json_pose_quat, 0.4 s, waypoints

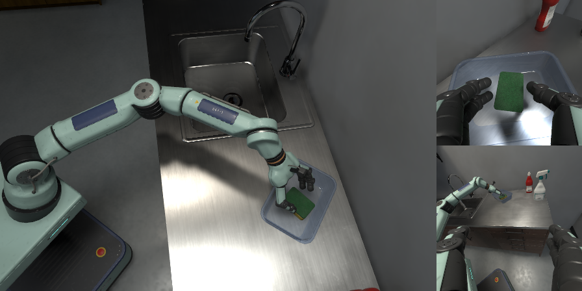R 482 -65 1277, 38 75 -54, 77 -58 -25, 152, tips 0 -92 177, 15 90 178, -15 90 178. L 778 645 981, 66 0 -75, 0 -100 1, 69, tips 0 46 177, 15 -45 178, -15 -45 178. Camera 704 197 1973, -21 40 -89, 82 57 6
{"right": {"position": [0.482, -0.065, 1.277], "rotation": [0.308, -0.810, -0.339, -0.366], "gripper": 0.152, "thumb": [0.000, -0.092, 0.177], "index": [0.015, 0.090, 0.178], "middle": [-0.015, 0.090, 0.178]}, "left": {"position": [0.778, 0.645, 0.981], "rotation": [0.003, 0.936, 0.003, 0.353], "gripper": 0.069, "thumb": [0.000, 0.046, 0.177], "index": [0.015, -0.045, 0.178], "middle": [-0.015, -0.045, 0.178]}}

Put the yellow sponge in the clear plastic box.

{"right": {"position": [0.481, -0.065, 1.277]}, "left": {"position": [0.748, 0.646, 1.054], "rotation": [0.004, 0.936, 0.002, 0.353], "gripper": 0.080, "thumb": [0.000, 0.053, 0.177], "index": [0.015, -0.052, 0.178], "middle": [-0.015, -0.052, 0.178]}}
